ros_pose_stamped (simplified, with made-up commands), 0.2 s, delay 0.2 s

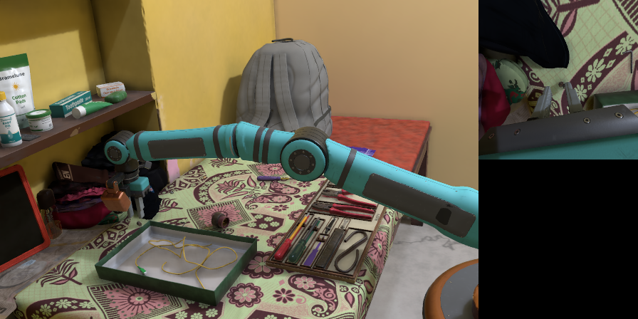R 993 -590 39, -2 -4 -100, -85 53 -1, 27. Base. Camera 931 830 725, -18 -91 -36, -97 23 -8
pose: {position: {x: 0.9933, y: -0.5903, z: 0.0394}, orientation: {x: 0.484, y: -0.875, z: 0.013, w: 0.019}}
gripper: {position: 0.0270}
base: {forward: 0.0000, left: 0.0000, turn_left: 0.000}

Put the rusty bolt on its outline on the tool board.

pose: {position: {x: 0.9903, y: -0.5843, z: 0.0423}, orientation: {x: 0.291, y: -0.957, z: -0.001, w: 0.001}}
